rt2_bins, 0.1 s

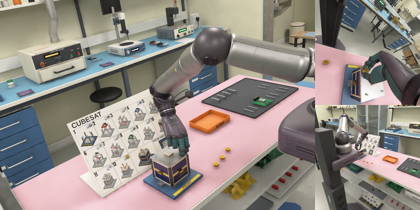R 465 240 987, 0 0 -100, -92 38 0, 10, tips 15 34 124, 24 59 125, 5 60 126, -10 42 56, -22 41 51. Base. Camera -223 833 1585, 73 -55 -41, -64 -75 -14

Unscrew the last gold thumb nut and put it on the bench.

0 128 128 127 128 128 170 255 128 128 128 128 128 128 128 128 128 128 128 128 128 128 128 128 128 128
